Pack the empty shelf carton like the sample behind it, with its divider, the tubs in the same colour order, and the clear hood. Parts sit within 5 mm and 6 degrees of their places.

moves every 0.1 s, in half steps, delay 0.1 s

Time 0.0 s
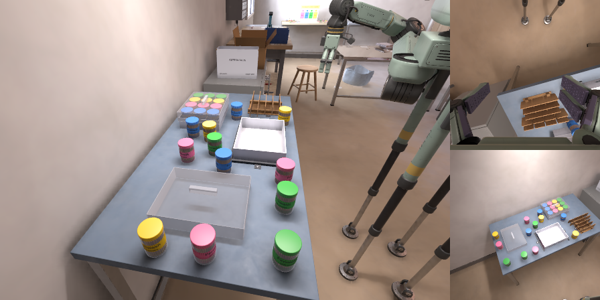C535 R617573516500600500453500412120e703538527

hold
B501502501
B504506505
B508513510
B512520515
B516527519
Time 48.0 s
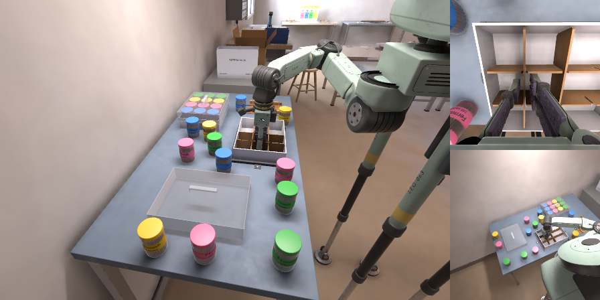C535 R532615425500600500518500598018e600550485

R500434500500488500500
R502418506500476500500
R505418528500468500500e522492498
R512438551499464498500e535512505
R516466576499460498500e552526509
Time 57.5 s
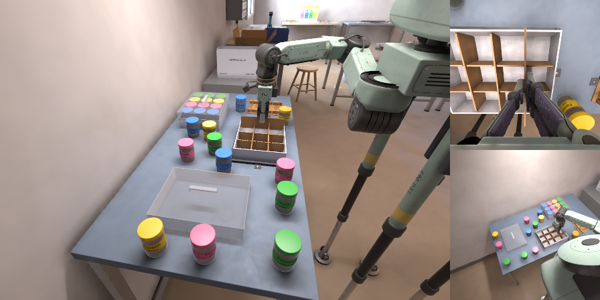C535 R538608455500600500517500598002e624546483

R499544498
R502530499
R500516500
R500508500
hold
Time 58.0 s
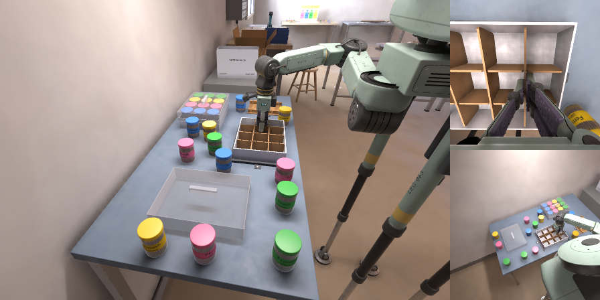C535 R538615455500600500518500598002e623549484

hold
R500502500498500501512
hold
hold
hold
R500500500
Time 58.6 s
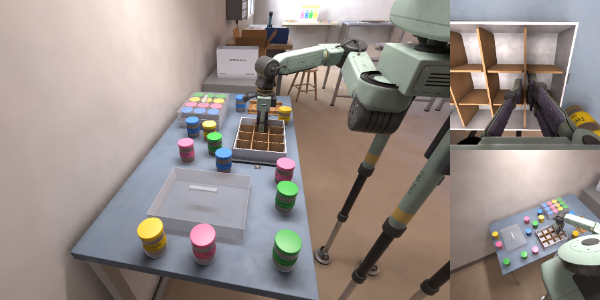C535 R538615455500600500517500598018e624550484

hold
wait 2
R500486500
R500468500
R500440500500492500500
R498420499500484500500
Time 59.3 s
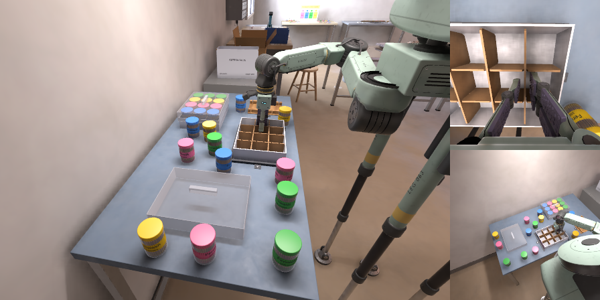C535 R538611455500600500517500599018e624547483

R483422490500476500500
R465440478500474500540
R438466463500468500540
R421488451499466498540
R408500444500464500540
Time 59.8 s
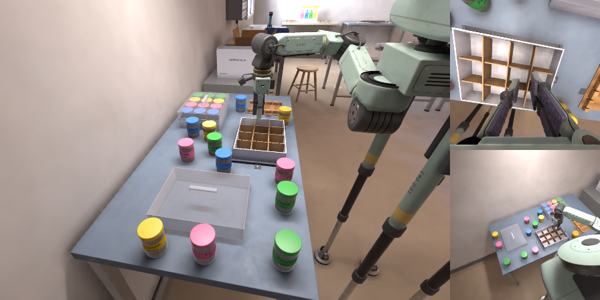C535 R529595449500600500494500600028e610542482

R408504442500464500534
R411504445501464502500
R410502443501464502500
R411502445501464502500
R415502446501466502500
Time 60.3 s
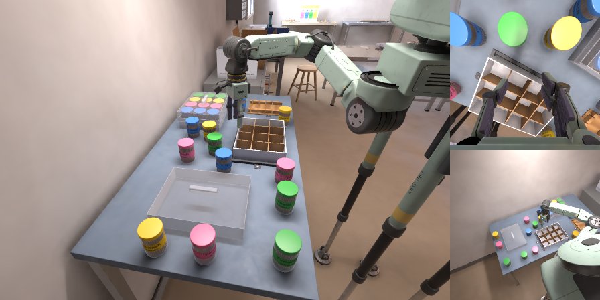C535 R505596435501600500462500593066e581542478

R428504457501472502500
R446502467501478502500
R463500479501486502500
R476500486500490500500
R486500493
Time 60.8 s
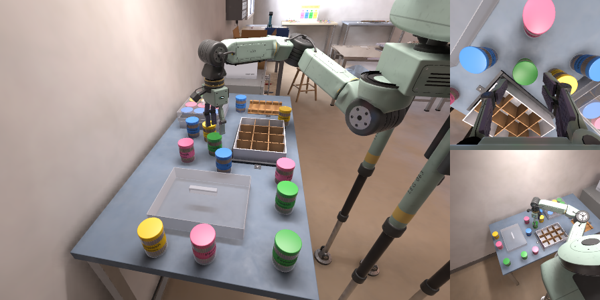C535 R490596425500600500444500583066e566544472

R493500498499498502500
hold
hold
hold
hold
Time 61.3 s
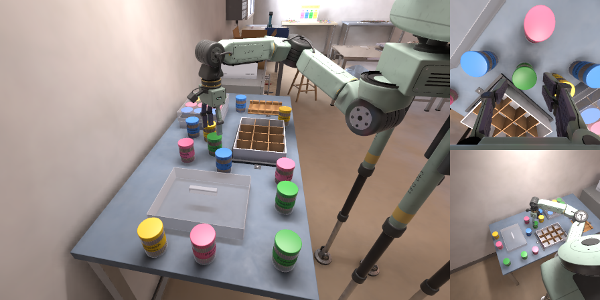C535 R489596425500600500443500582066e566544472

hold
R500514500
R501530502
R502544501
R502546501
R501538502
R501528502
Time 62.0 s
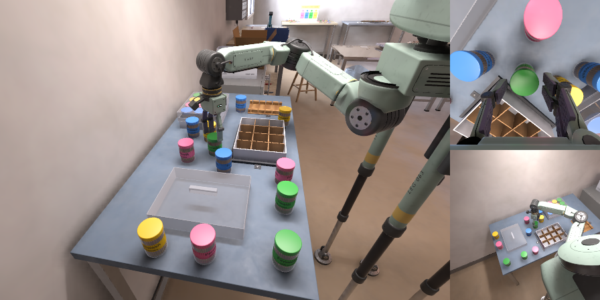C535 R489605425500600500443500582066e566548474

R500514500
R500506500
hold
R500502500500500500486
hold
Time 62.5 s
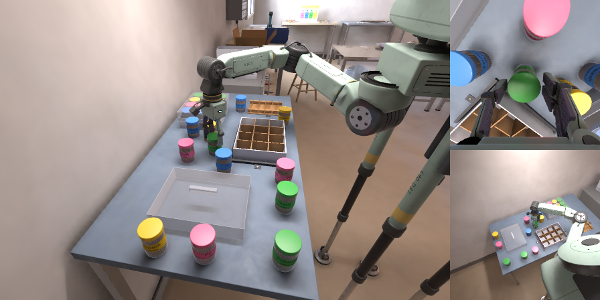C535 R489608425500600500443500582066e566549474

R500500500
hold
hold
hold
R500484500
R500462500
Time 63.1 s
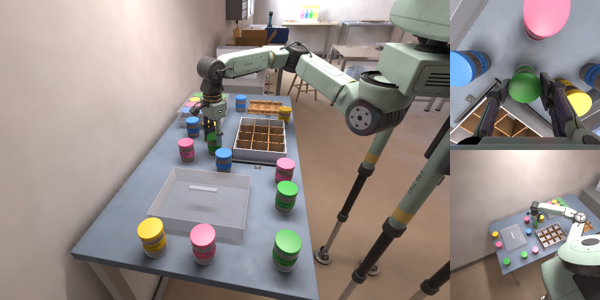C535 R489607425500600500443500582054e566549474

R500430500
R502408499
R508400498
R520412497
R549440491
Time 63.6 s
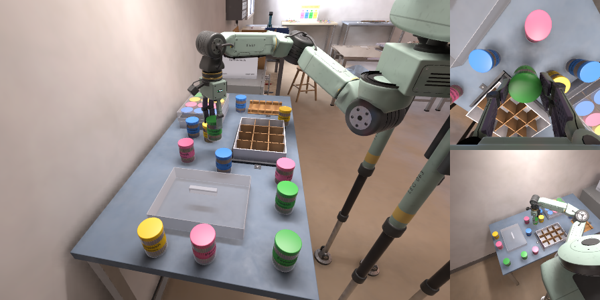C535 R492584425499600500443500582054e568539471

R579472485
R601494481
R609502481
R613504480
R613504480
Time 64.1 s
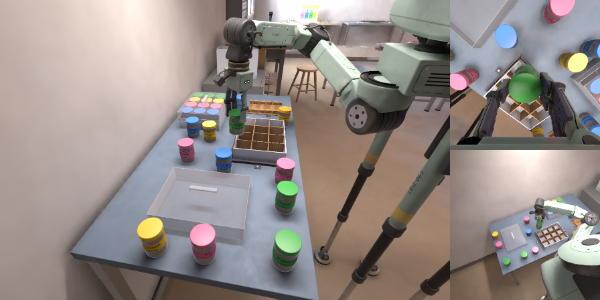C535 R516583420499600500443499582054e585536477

R612504478
R608504479
R595504483
R577504486499500496500
R553502490
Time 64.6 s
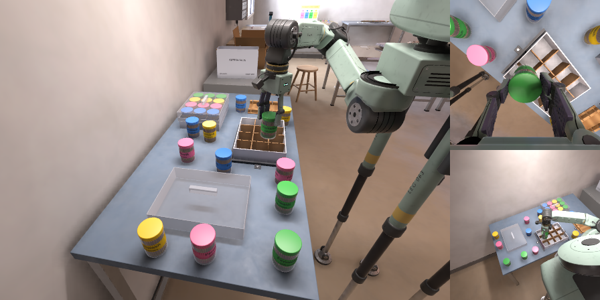C535 R541583416499600500443499582054e603537480

R533502493
R517502495
R508502498
R504500499
hold
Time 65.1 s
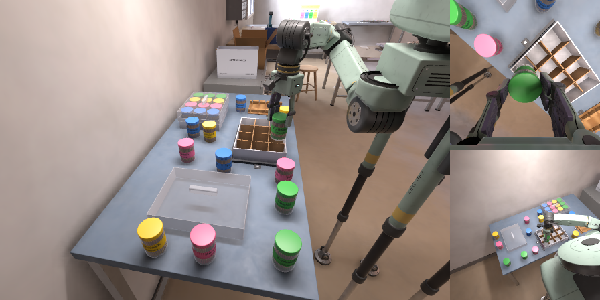C535 R546584415500600500443500582054e606538481

hold
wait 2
R499516498
R499532498
R499544498
R499546498
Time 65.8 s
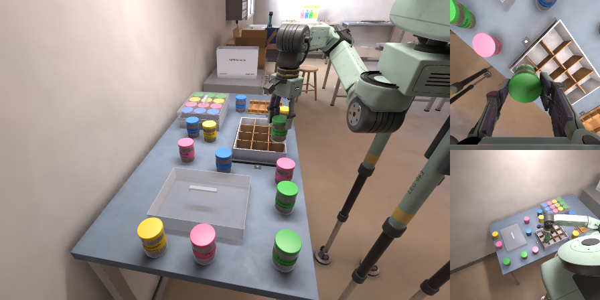C535 R546588414500600500443500582054e605540482

R501548498
R502548499
R500554500
R500558500
R500548500
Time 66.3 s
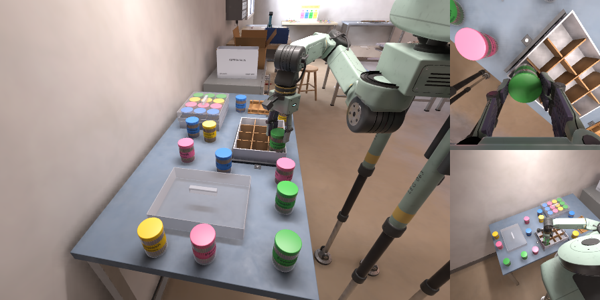C535 R546601414500600500443500582054e604544483

R500534500
R500516500
R500508500
hold
hold
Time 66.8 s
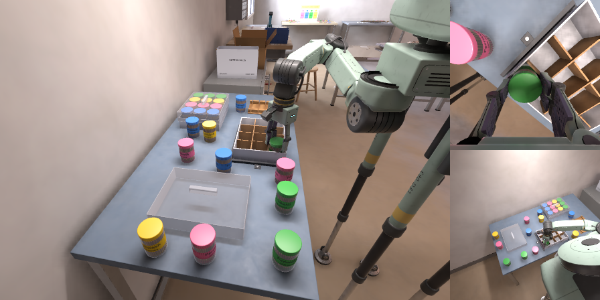C535 R546607414500600500443500582054e604546484

R500504500500500500512
hold
hold
hold
R500498500
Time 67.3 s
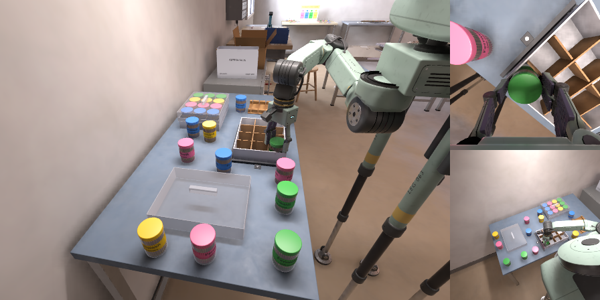C535 R546608414500600500443500582066e604546484

hold
hold
hold
R500484500
R500466500
R498446494
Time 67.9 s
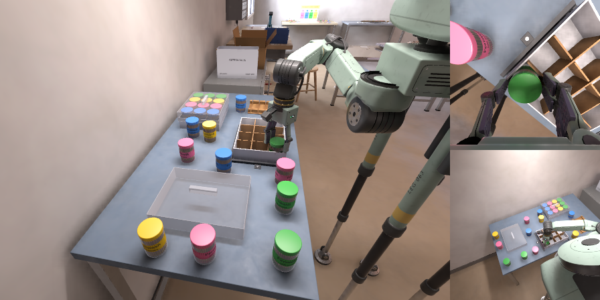C535 R546606414500600500443500582066e604545483

R498440484
R496456453
R494480423e412478480
R494498400e375494474
R491502391e355506462
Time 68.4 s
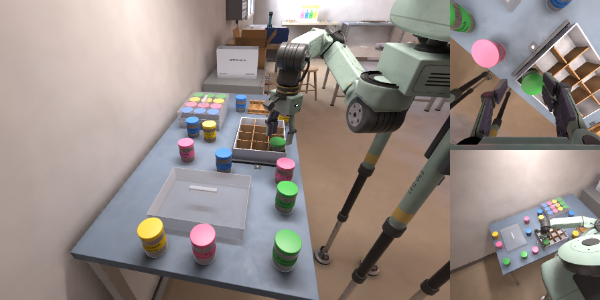C535 R545596403500600500443500582066e588539479

R493502388e351508447
R493502388e360502432
R493504388e369502421
R491502391e381504412
R492502407e406508420
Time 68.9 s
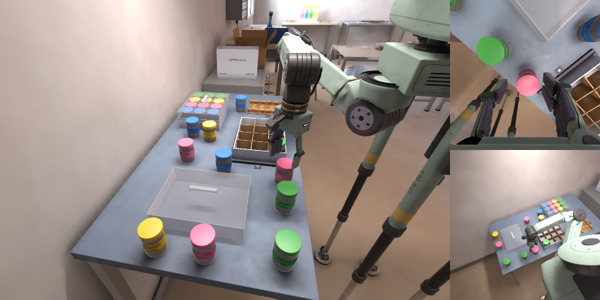C535 R543596374500600501443500582066e553539460

R495502427e426518433
R496502447e448518452
R497500466e471508470
R497500482
hold
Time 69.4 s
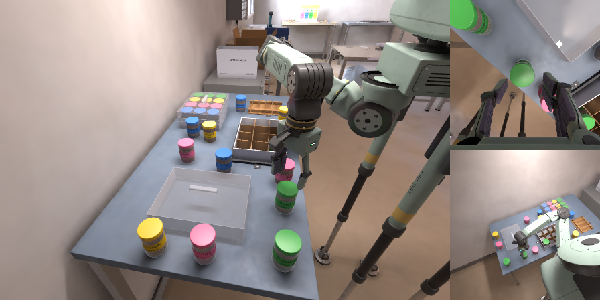C535 R542596358500600500443500582066e541541448

R499500498
hold
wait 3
R500514500
R500528500
R500542500
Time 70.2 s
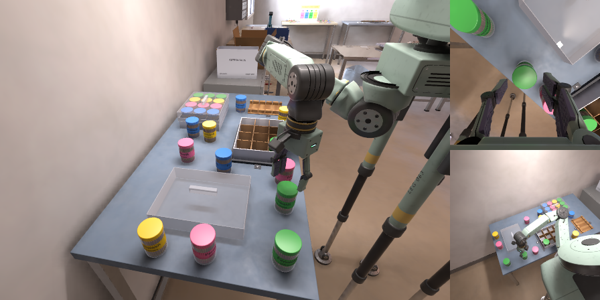C535 R542598358500600500443500582066e540542448

R500546500
R500540500
R500526500
R500514500
R500506500
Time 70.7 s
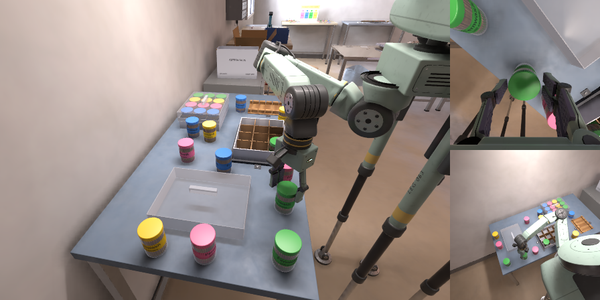C535 R542607358500600500443500582066e539545448

hold
hold
R500500500500500500486
hold
hold
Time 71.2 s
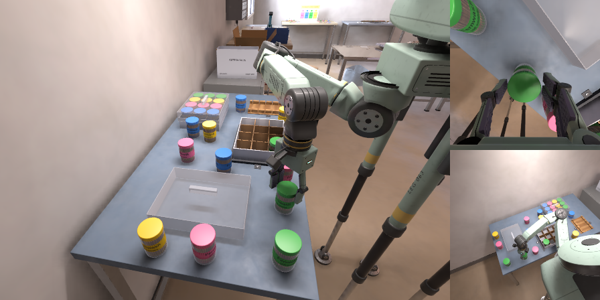C535 R542608358500600500443500582062e539545448

hold
hold
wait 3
R500484500
R500462500
R500428500
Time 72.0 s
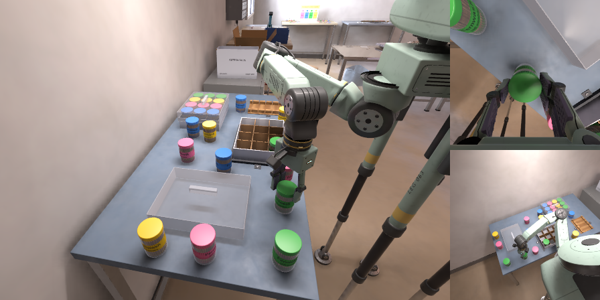C535 R542605358500600500443500582054e539544448

R501404502
R498402509e517470502
R496414522e520482513
R490446555e532506541
R484474587
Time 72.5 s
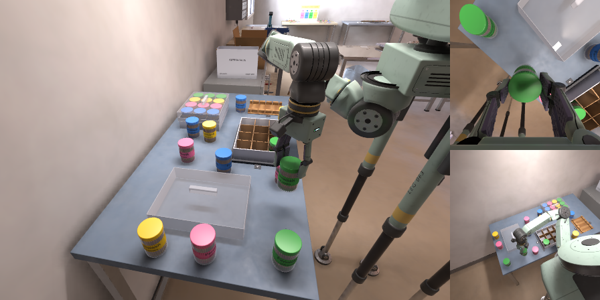C535 R541584361500600500443500582054e545538452

R480496605
R478502611e587522584
R479504613e600514579
R479504615e610504570
R477504616e613498559
